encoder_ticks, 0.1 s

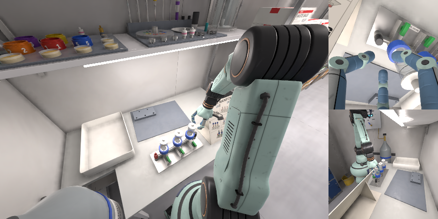R joints 41 18 118 13 48 -137, 320 -236 169, 1 16 -99, 7 99 16, 34, tips 0 -25 147, 22 13 146, -22 13 147. Torso joints 318. Base. Camera 40 170 724, 63 -35 -69, -48 -87 0
2513,2250,3387,2200,2591,492,34,0,-25,147,22,13,146,-22,13,147,318,0,0,2048

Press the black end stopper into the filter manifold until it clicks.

2502,2166,3368,2158,2663,653,35,0,-25,146,22,12,146,-22,13,147,318,0,0,2048
